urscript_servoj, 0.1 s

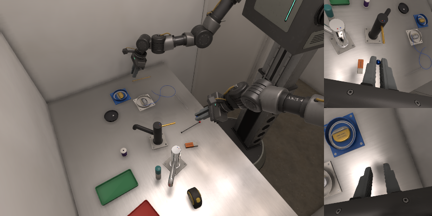R joints 33 -4 13 63 21 -71 148, 675 -317 74, 37 -1 -93, -1 -100 0, 23. L joints 80 48 -111 120 -26 -38 -59, 529 195 217, 55 -35 -76, -35 -92 17, 9. Torso joints 946. Base. Camera 859 646 928, -22 -59 -77, -93 36 0
servoj([0.5712, -0.0689, 0.2355, 1.0981, 0.3648, -1.2446, 2.5801]) # right
rq_move(201) # right
servoj([1.3959, 0.8428, -1.9361, 2.0883, -0.4583, -0.6618, -1.0367]) # left
rq_move(234) # left
set_torso([0.946])
set_base([0.000, 0.000, 0.0000])

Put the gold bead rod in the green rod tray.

servoj([0.6994, -0.0201, 0.2732, 0.7677, 0.3230, -1.1456, 2.6082]) # right
rq_move(209) # right
servoj([1.3971, 0.8447, -1.9360, 2.0920, -0.4595, -0.6634, -1.0358]) # left
rq_move(255) # left
